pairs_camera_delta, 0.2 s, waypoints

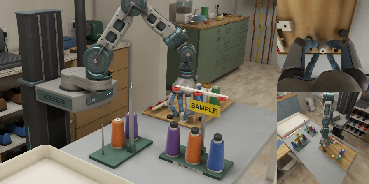R 193 88 1411, -1 95 32, 15 32 -93, 46, tips 0 -33 157, 33 0 158, 0 32 158, -32 0 157. Base. Camera 1398, 1 -94 -33

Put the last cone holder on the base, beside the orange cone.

position x=+0 y=+5 z=+2 rotation rx=+0.0 ry=+0.1 rz=-0.2 thumb thumb_x=+0 thumb_y=+0 thumb_z=+0 index index_x=-1 index_y=+0 index_z=+0 middle middle_x=+0 middle_y=+0 middle_z=+0 ring ring_x=+0 ring_y=+0 ring_z=+0 | base forward=+0 left=+0 turn_left=+0.0
